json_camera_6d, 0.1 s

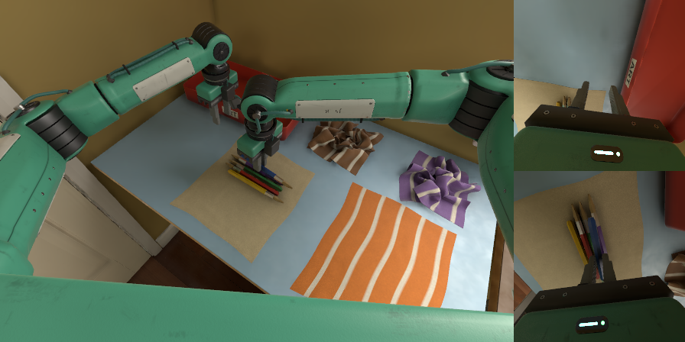R 8 -19 652, 0 58 82, 65 -62 44, 13. L -102 -163 725, -1 58 81, 58 -66 48, 40. Base. Head 4 54. Camera 575, 0 -58 -81
{"right": {"position": [0.008, -0.019, 0.652], "rotation": [-0.764, -0.527, 0.373, 0.645, -0.623, 0.441], "gripper": 0.013}, "left": {"position": [-0.102, -0.163, 0.725], "rotation": [-0.813, -0.476, 0.336, 0.583, -0.658, 0.477], "gripper": 0.040}, "base": [0.000, 0.000, 0.000], "head": [0.071, 0.942]}

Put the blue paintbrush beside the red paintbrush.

{"right": {"position": [-0.003, -0.008, 0.655], "rotation": [-0.812, -0.475, 0.338, 0.583, -0.663, 0.470], "gripper": 0.010}, "left": {"position": [-0.101, -0.163, 0.725], "rotation": [-0.813, -0.476, 0.336, 0.583, -0.658, 0.477], "gripper": 0.040}, "base": [0.000, 0.000, 0.000], "head": [0.072, 0.942]}
